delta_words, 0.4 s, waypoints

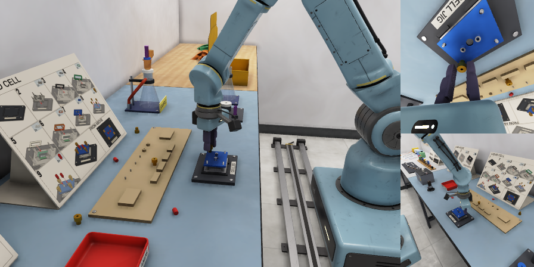R 25 399 833, 0 100 -1, -55 -1 -84, 20. Base. Camera 459, 0 40 92, 100 -1 0

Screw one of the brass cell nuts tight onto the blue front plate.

R right 8 near 2 ccw 52 B500500500
